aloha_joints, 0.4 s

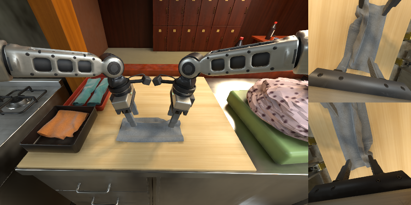R joints 106 26 -116 94 112 -62 -29, 458 -64 60, -2 19 -98, 100 -4 -3, 50. L joints 102 30 -111 93 109 -64 -33, 463 74 59, -3 -22 -97, -100 1 3, 51. Torso joints 475. Base. Head 0 40. Camera 125 0 416, 77 0 -64, 0 -100 0
[1.785, 0.515, -1.942, 1.625, 1.900, -1.121, -0.576, 0.46, 1.856, 0.452, -2.029, 1.634, 1.947, -1.079, -0.498, 0.46, 0.475, 0.000, 0.000, 0.000, -0.001, 0.697]

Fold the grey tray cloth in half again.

[1.714, 0.413, -1.921, 1.448, 2.071, -1.252, -0.684, 0.46, 1.779, 0.401, -2.002, 1.488, 2.123, -1.192, -0.621, 0.46, 0.474, 0.000, 0.000, 0.000, 0.000, 0.697]
